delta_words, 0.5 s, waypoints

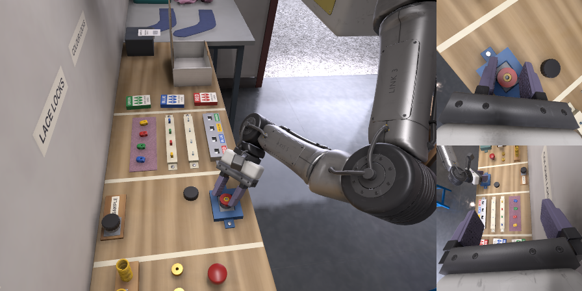R -220 230 752, 20 57 -80, -97 -1 -25, 94. L 56 591 427, -42 71 -57, -81 0 59, 37. Camera 638, 4 70 71, 100 -6 0

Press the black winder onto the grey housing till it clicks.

L left 1 up 10 open 10
